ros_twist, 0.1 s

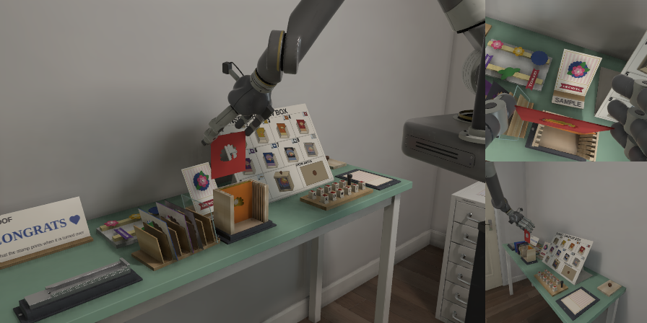R 409 500 287, 66 23 -72, 47 -87 14, 102, tips 0 -68 176, 30 57 178, 0 58 178, -30 66 178. Camera -643 905 538, 88 -38 -29, -39 -92 -1

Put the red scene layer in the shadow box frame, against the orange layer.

twist: {linear: {x: 0.024, y: -0.099, z: -0.080}, angular: {x: 0.03, y: -0.02, z: -0.09}}
gripper: {position: 0.087}
thumb: {thumb_x: 0.000, thumb_y: 0.000, thumb_z: 0.000}
index: {index_x: 0.000, index_y: 0.000, index_z: 0.000}
middle: {middle_x: 0.000, middle_y: 0.000, middle_z: 0.000}
ring: {ring_x: 0.000, ring_y: 0.000, ring_z: 0.000}
